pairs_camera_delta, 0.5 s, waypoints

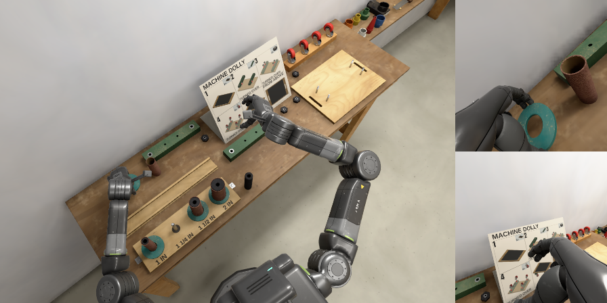R 60 -132 1072, -50 17 85, 17 -94 29, 74, tips 15 2 124, 24 91 125, 6 91 125, -10 40 66, -22 39 60. L -395 127 1219, 1 45 90, 52 76 -38, 79, tips 15 0 124, 24 -93 125, 6 -94 125, -10 -40 60, -21 -39 54. Base. Camera 1200, -3 -46 -89

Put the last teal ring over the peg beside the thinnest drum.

R: position x=+0 y=+0 z=+0 grip=+1 thumb thumb_x=+0 thumb_y=-1 thumb_z=+0 index index_x=+0 index_y=+0 index_z=+0 middle middle_x=+0 middle_y=+0 middle_z=+0 ring ring_x=+0 ring_y=+0 ring_z=+0 little little_x=+0 little_y=+0 little_z=+0 | L: position x=+89 y=+47 z=-83 rotation rx=-0.3 ry=+0.2 rz=+0.0 grip=-15 thumb thumb_x=+0 thumb_y=-14 thumb_z=+1 index index_x=-1 index_y=+4 index_z=+1 middle middle_x=+0 middle_y=+8 middle_z=+0 ring ring_x=+0 ring_y=-1 ring_z=-3 little little_x=+0 little_y=-1 little_z=-2 | base forward=+0 left=+0 turn_left=+0.0
